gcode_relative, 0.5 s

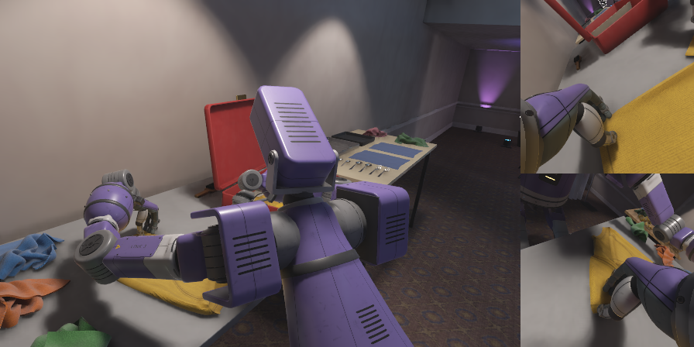R 423 -16 16, 2 -2 -100, -53 85 -3, 26, tips 15 26 124, 21 68 125, 4 67 125, -13 68 121. L 637 191 16, -2 3 -100, -53 85 3, 27, tips 15 -26 124, 21 -68 125, 4 -68 125, -13 -68 122. Base. Camera -446 494 604, 79 -53 -31, -53 -84 9

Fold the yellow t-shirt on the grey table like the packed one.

T1 G91 G1 X-1.3 Y1.8 Z-0.2 A0.0 B0.0 C0.0 S10.3
T1 M100 (thumb) 0.0 5.1 -0.1
T1 M100 (index) -0.1 -7.0 -0.1
T1 M100 (middle) -0.1 -7.2 -0.2
T1 M100 (ring) 0.0 -7.3 0.1
T2 G91 G1 X-2.6 Y3.7 Z-0.2 A0.0 B0.0 C0.0 S11.0
T2 M100 (thumb) 0.2 -4.8 0.2
T2 M100 (index) 0.0 7.2 0.0
T2 M100 (middle) 0.0 6.3 -0.2
T2 M100 (ring) 0.0 8.9 0.1
